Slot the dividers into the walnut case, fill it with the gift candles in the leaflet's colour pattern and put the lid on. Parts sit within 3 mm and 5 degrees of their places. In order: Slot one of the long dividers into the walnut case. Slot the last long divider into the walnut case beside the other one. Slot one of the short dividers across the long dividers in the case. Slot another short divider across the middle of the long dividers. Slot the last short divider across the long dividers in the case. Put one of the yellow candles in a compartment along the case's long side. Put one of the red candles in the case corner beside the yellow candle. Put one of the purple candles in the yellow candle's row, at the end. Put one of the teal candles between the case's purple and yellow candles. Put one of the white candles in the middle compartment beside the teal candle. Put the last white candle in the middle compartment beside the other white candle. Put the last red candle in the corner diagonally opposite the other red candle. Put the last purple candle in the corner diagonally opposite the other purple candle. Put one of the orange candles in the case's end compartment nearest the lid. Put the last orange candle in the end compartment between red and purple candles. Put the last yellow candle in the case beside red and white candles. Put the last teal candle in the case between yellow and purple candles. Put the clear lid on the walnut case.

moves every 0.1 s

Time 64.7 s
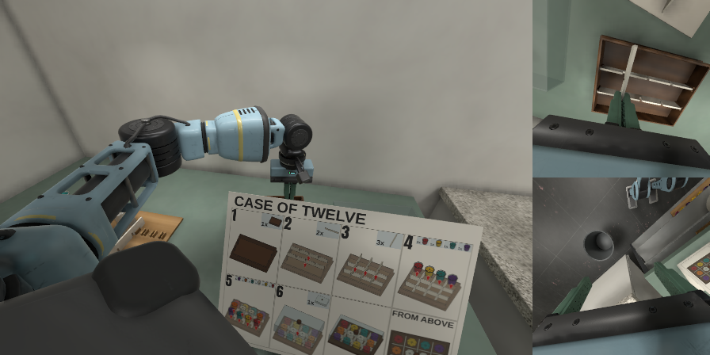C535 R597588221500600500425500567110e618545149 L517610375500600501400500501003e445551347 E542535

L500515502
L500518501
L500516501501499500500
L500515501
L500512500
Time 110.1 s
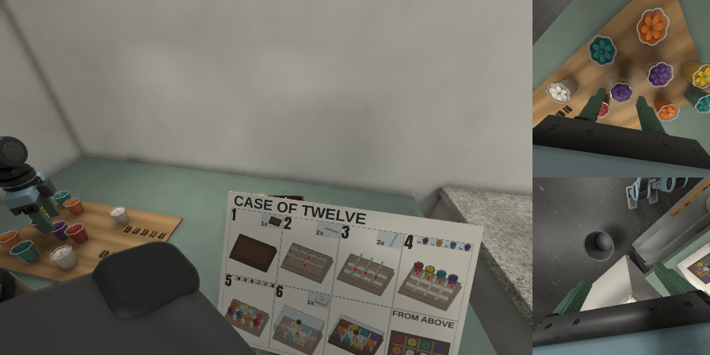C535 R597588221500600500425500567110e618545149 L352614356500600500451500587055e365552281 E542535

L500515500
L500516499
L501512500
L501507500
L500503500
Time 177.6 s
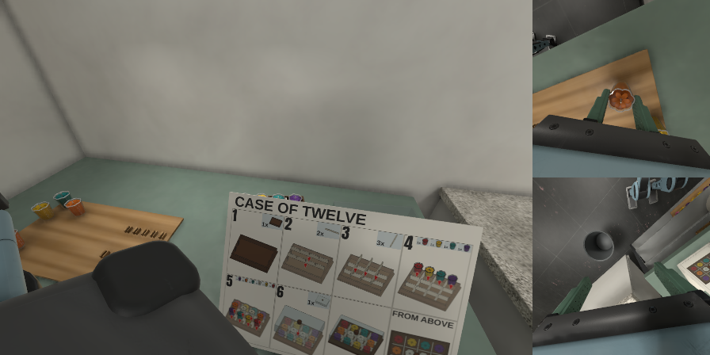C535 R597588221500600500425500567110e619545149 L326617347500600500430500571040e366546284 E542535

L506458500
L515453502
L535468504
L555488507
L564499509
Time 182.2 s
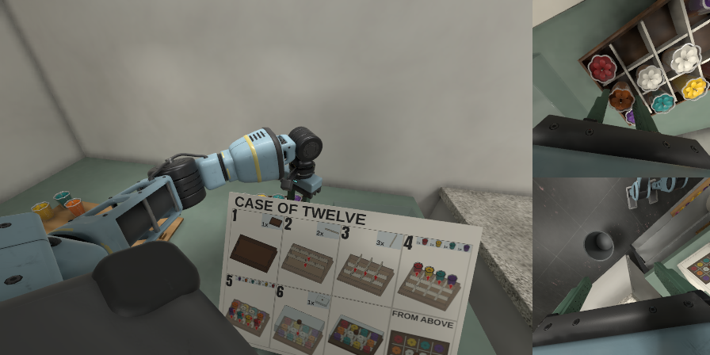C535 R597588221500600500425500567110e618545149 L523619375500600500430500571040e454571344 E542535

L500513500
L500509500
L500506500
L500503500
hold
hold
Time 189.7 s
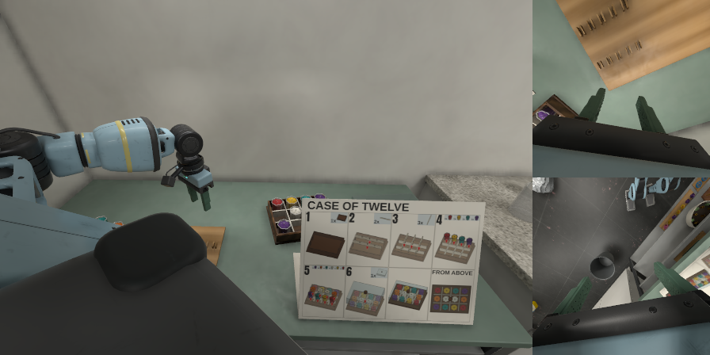C535 R608591233500600500426500567110e626561163 L445618379500600500423500564055e391546326 E542535

L435507494500497500500
L435507494500498500500
L434507495500498500500e489478477
L434508495500497500500
L434508495500497500500
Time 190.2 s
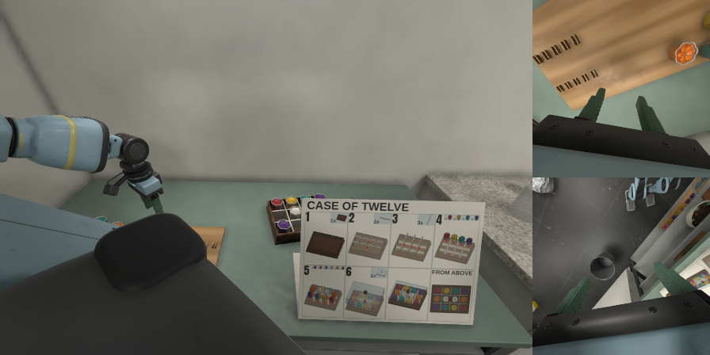C535 R607591233500600500426500567110e625561163 L409622376501600500420500561055e384530313 E542535

L435507495
L438507495500498501500
L449507496
L461507497500499500500
L478511498500499500500
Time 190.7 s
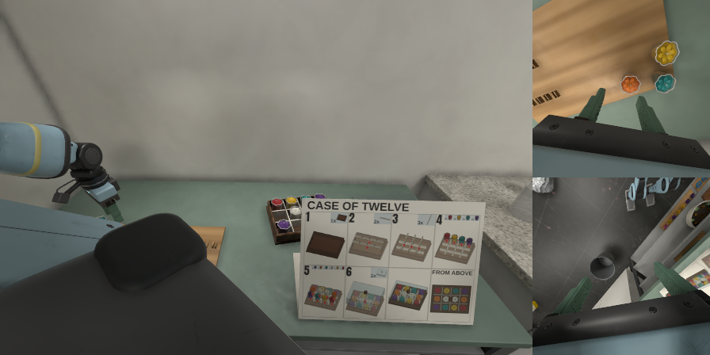C535 R608591233500600500426500567110e626561163 L381625373500600500419500558055e381529308 E542535

L491514499
L498514500
L500512500
L501508500
L500505500
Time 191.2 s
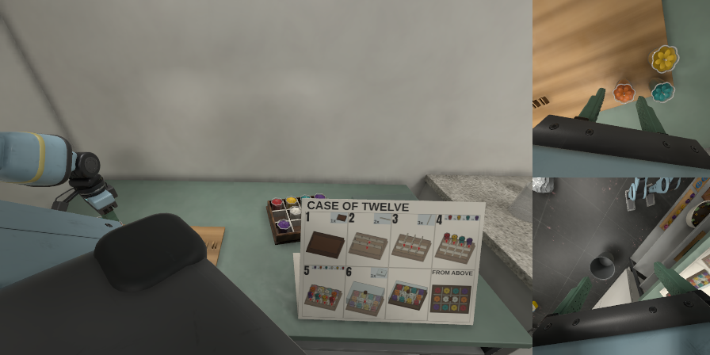C535 R607591233500600500426500567110e625561163 L377632373500600500418500558055e382533310 E542535

hold
hold
hold
hold
L499507502
L498514504
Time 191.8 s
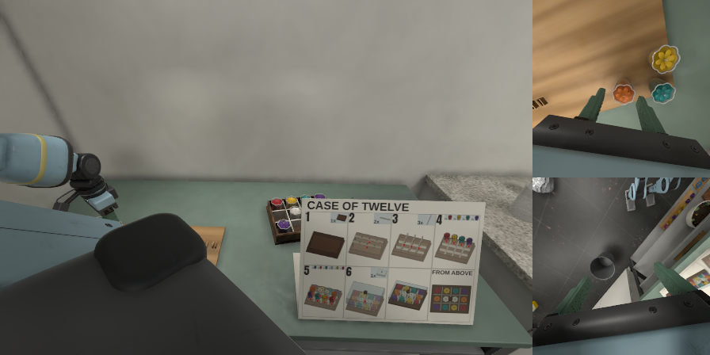C535 R608591233500600500426500567110e625561163 L376633373500600500418500558055e382534311 E542535

L499515504
L499511502500499500500
L499507500
L500503500
hold
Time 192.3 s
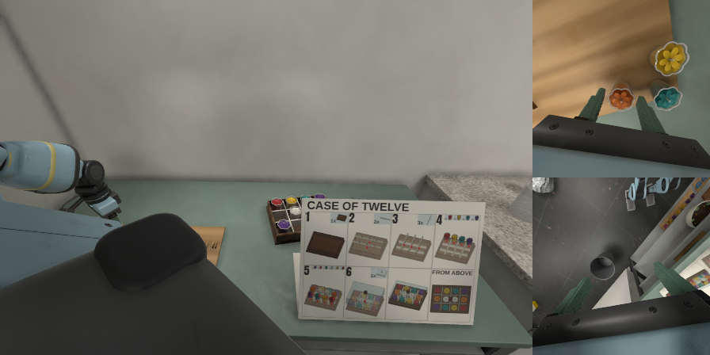C535 R607591233500600500426500567110e625561163 L376639374500600500418500557055e383537313 E542535

L500501500
hold
hold
L500500500500500500480
hold
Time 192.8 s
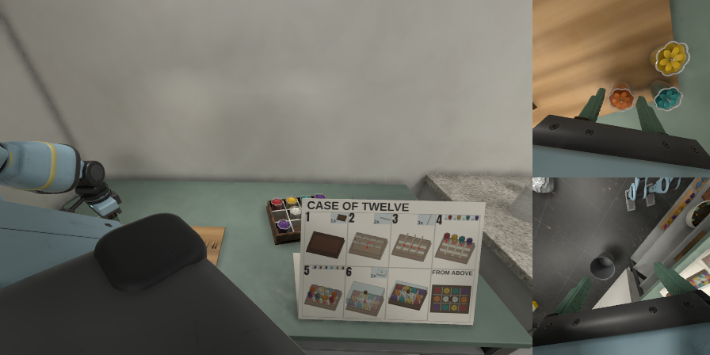C535 R608591233500600500426500567110e625561163 L376639374500600500418500557051e383537313 E542535

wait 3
L500500500500500500492
hold
hold
L500487500
L501473500
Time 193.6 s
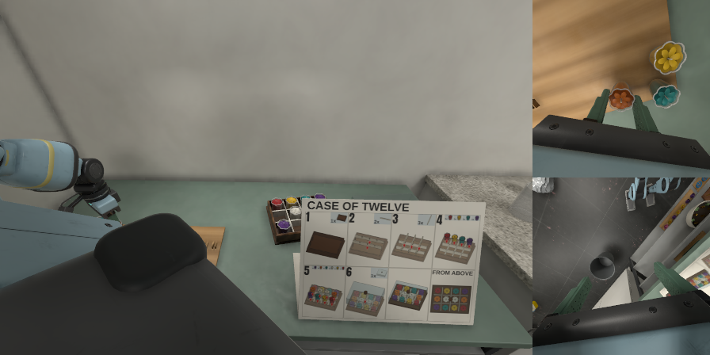C535 R608591233500600500426500567110e626561163 L376635374500600500418500557040e382536312 E542535

L505458500
L513453501
L532467504
L552487507
L563499509499501500500
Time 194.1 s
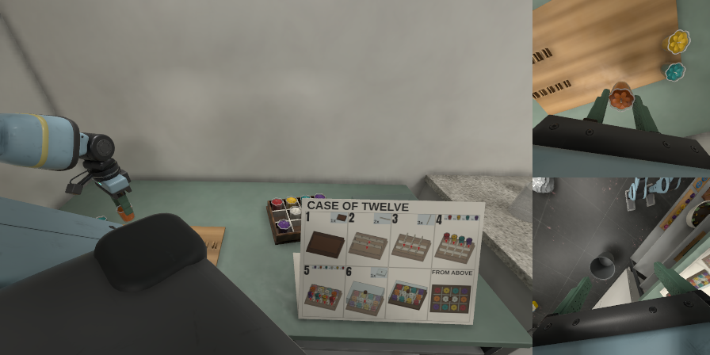C535 R608591233500600500426500567110e626561163 L393620377500600500418500557040e382528309 E542535

L564500509
L563500509500500500500
L563500508
L563500508
L563499509
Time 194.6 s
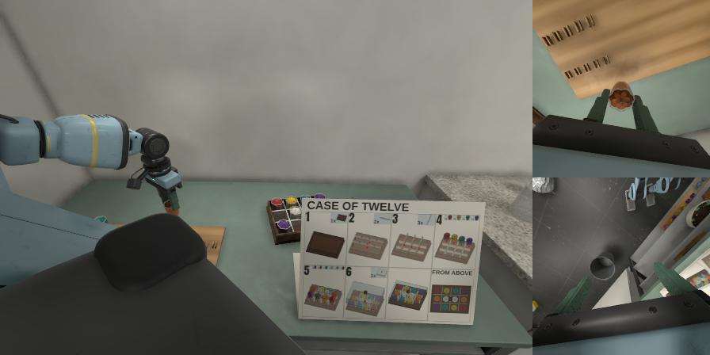C535 R608591233500600500426500567110e626561163 L427620381500600500418500557040e387536319 E542535

L563500509
L563500509500501500500
L563499509
L563499509
L563500509e546544526
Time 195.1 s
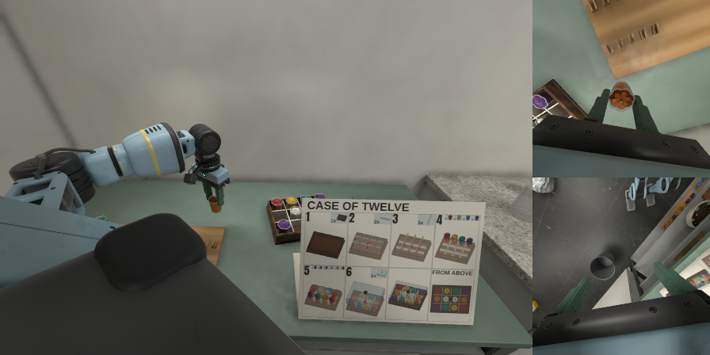C535 R608591233500600500426500567110e626561163 L461620386500600499418500557040e401563334 E542535

L563500509e552535525
L563499510e556527522
L563501508e558522519
L563498509501500500500e559513516
L561500508
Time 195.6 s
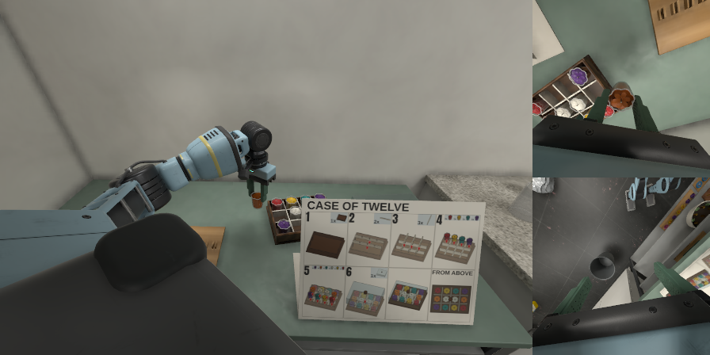C535 R608591233500600500426500567110e626561163 L492620391499600499418500557040e432576345 E542535

L554499508
L543500506
L526505504
L513508502501500500500
L504510501
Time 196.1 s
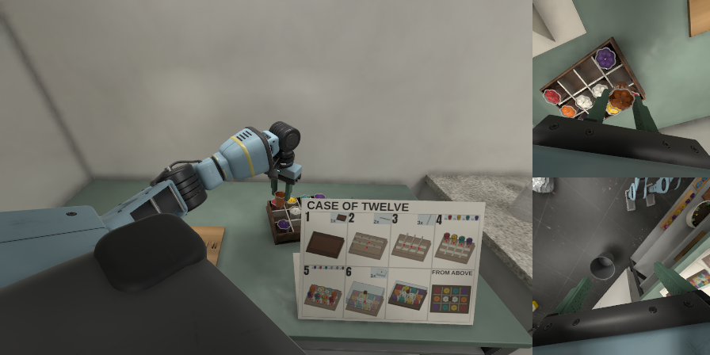C535 R607591233500600500426500567110e625561163 L512622393499600500418499557040e452577347 E542535

L501509500
L500506500
hold
L500501500
hold
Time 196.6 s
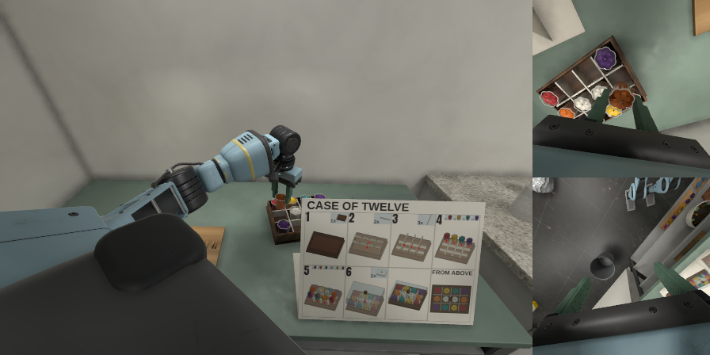C535 R607591233500600500426500567110e625561163 L512624394499600500418499557040e452579347 E542535

hold
hold
L499508496500501499500
L499516494
L499523495
L500524498
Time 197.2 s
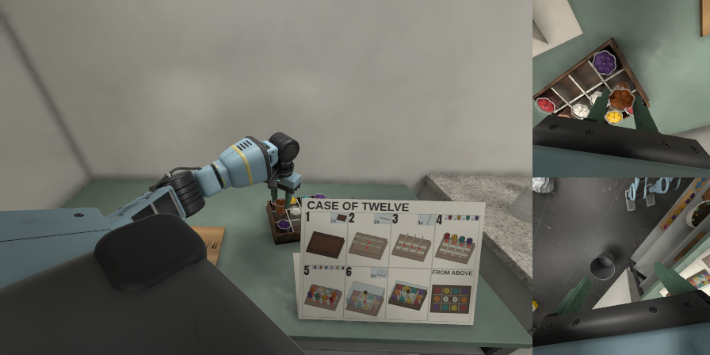C535 R607591233500600500426500567110e626561163 L512629392500600500418500558040e450582346 E542535

L500523499
L500518500
L500513500
L500509500
L500505500
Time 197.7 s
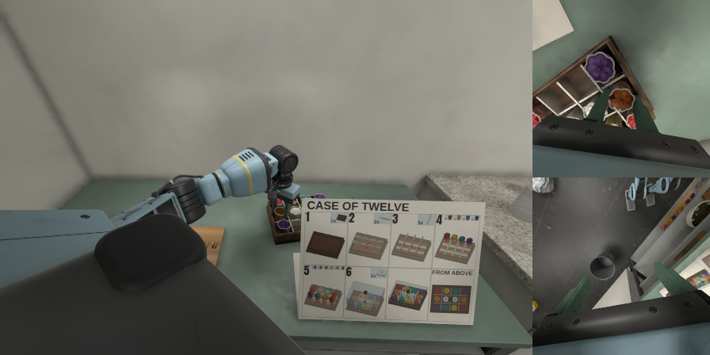C535 R607591233500600500426500567110e625561163 L512640392500600500418500558040e451585345 E542535

L500503500
hold
hold
L500501499500500500515
hold
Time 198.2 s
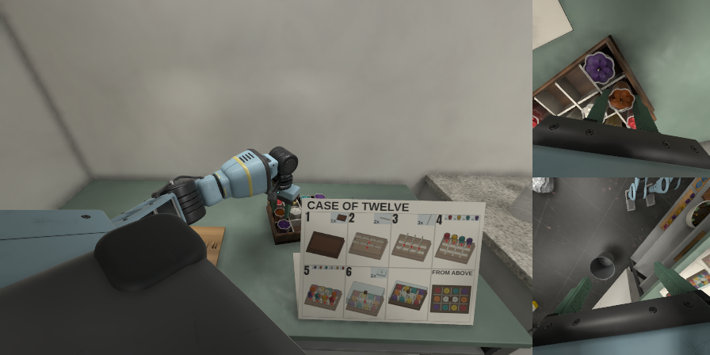C535 R608591233500600500426500567110e625561163 L512640391500600500418500558047e451585344 E542535

hold
hold
L500499501
hold
hold
hold
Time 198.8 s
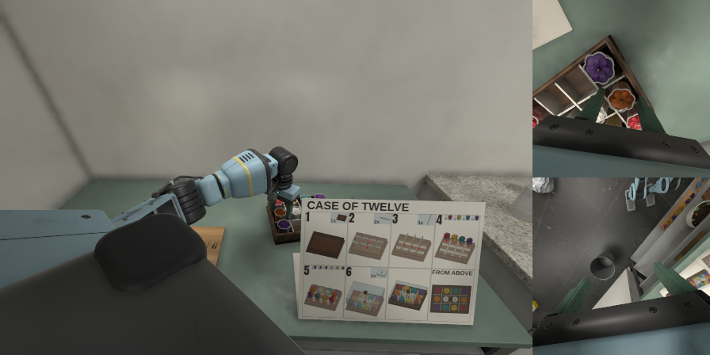C535 R607591233500600500426500567110e625561163 L512640392500600500418500558055e451585344 E542535

L500487499
L497473499
L485464498500497500500
L470466495500494500500
L453478493500491500500e451489498
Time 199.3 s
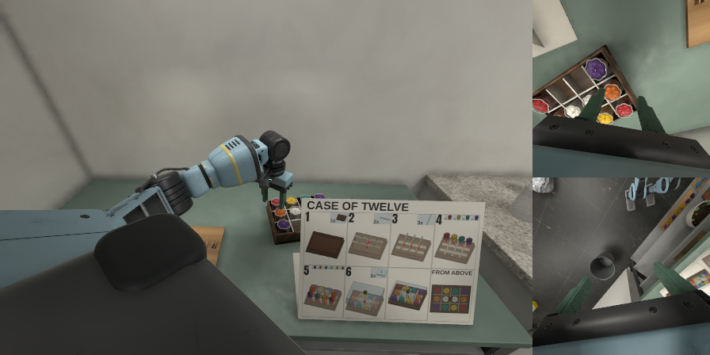C535 R607591233500600500426500567110e625561163 L505627390500600500416500554055e443581346 E542535

L440493490499489500500e440489492
L434501489499488500500
L434501489499487500500
L435501489499487500500
L435501489499487500500
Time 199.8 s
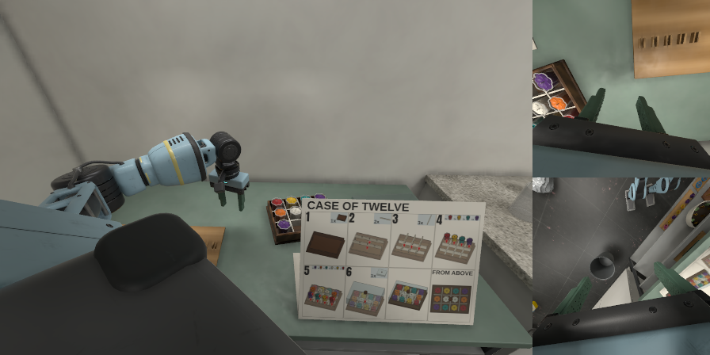C535 R608591233500600500426500567110e625561163 L468625384500600500405500532055e410572338 E542535

L434501489499487500500
L435500489499487500500
L435500489499488500500
L435500490500488500500e479438474
L435500490500487500500e485449474
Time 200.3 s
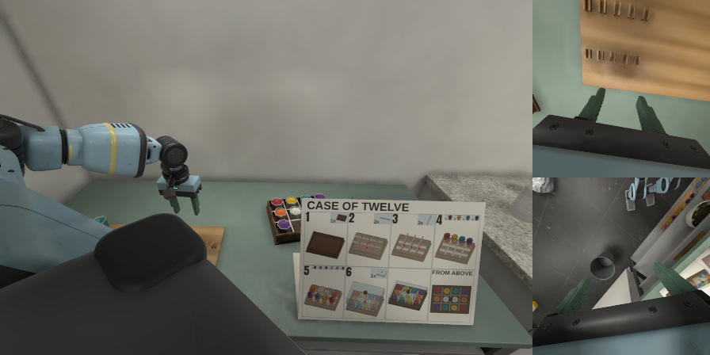C535 R607591233500600500426500567110e625561163 L432625378500600500400500509055e390541324 E542535

L435500490500487500500
L434499490500487500500
L434501490499487500500
L435500490500487500500
L436500490500488500500
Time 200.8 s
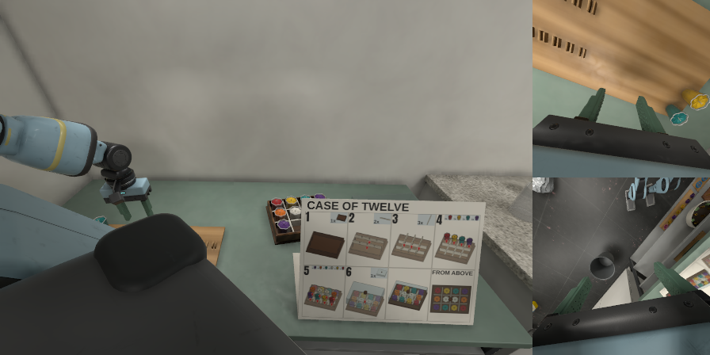C535 R607591233500600500426500567110e625561163 L401625373500600500401500487055e386525312 E542535

L436500490500488500500
L436501490500488500500
L435500490500488501500
L438501490500488501500
L449502492500490500500
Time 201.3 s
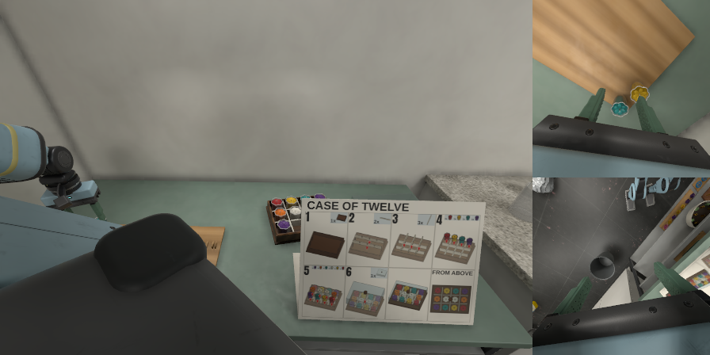C535 R607591233500600500426500567110e625561163 L363625367500600501407501463055e381526306 E542535

L462504494500492500500
L478508497
L490512499
L497513500
L500512500
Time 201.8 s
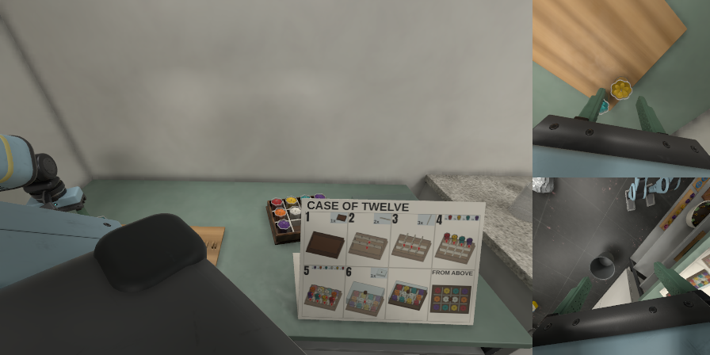C535 R607591233500600500426500567110e625561163 L354630366501600501409501459055e380532307 E542535

L501508500
L500505500
L500502500
hold
hold
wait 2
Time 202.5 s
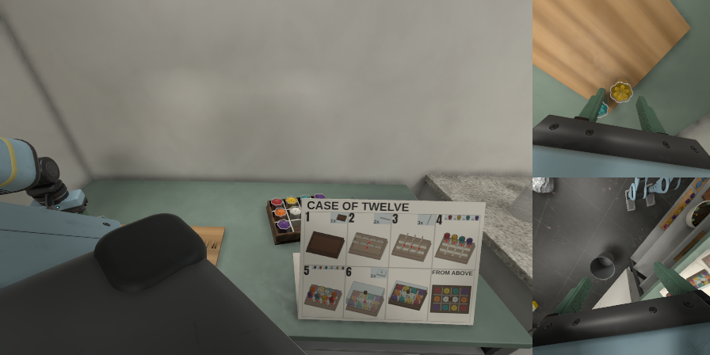C535 R607591233500600500426500567110e625561163 L355632366500600501409501459055e380533308 E542535

Le496504495
Le493508491
L500500500e492511490
Le493511491
Le493511491
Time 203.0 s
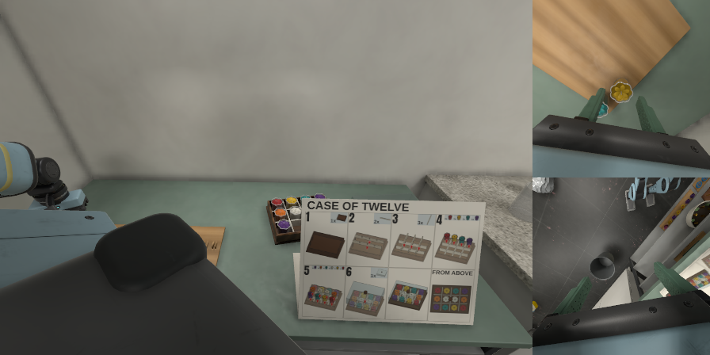C535 R607591233500600500426500567110e626561163 L355632366500600501409501458055e377537304 E542535

Le493512491
L500500500e494513491
Le495513492
L501500501e495514492
Le495514492
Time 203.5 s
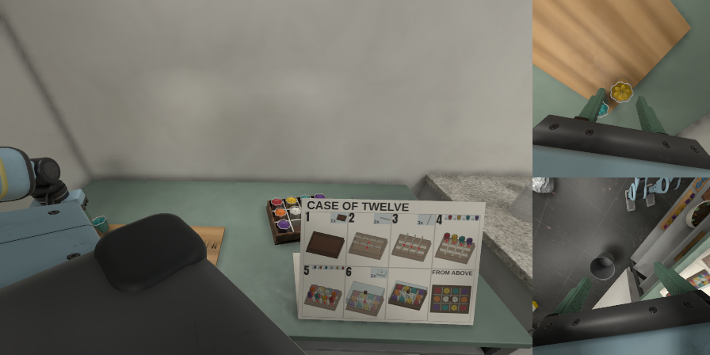C535 R607591233500600500426500567110e625561163 L355632366500600501409500458055e374544299 E542535

Le496515492
Le496517493
Le497517493
Le497516493
L500500500e498517494
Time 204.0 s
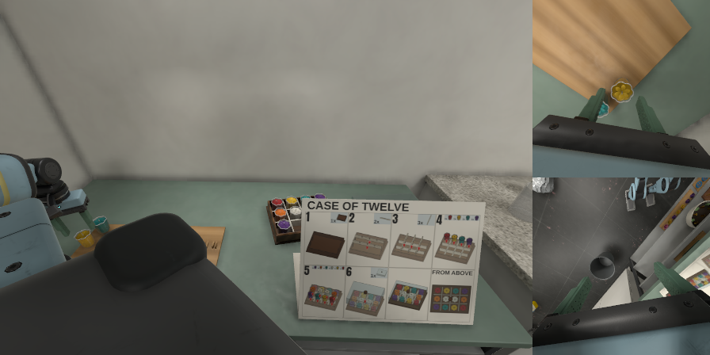C535 R608591233500600500426500567110e625561163 L355632366500600500409500458055e372553295 E542535

Le499513496
hold
hold
hold
hold
